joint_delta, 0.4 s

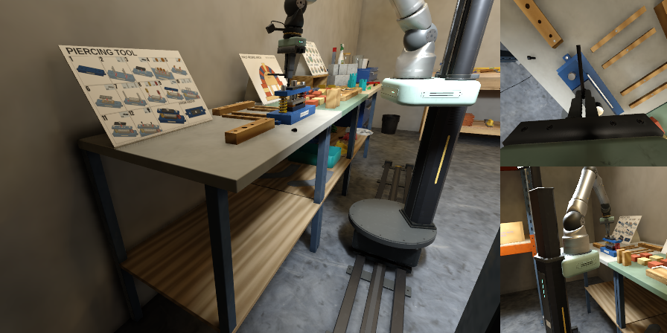R joints -24 37 4 90 -3 49 -7, 562 267 988, 7 4 -100, 59 -81 1, 5. Torso joints 564. Base. Camera 523 1250 1020, 18 -91 -38, -98 -18 -3

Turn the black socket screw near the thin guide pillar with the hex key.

R505547476413573615641499 B500500500
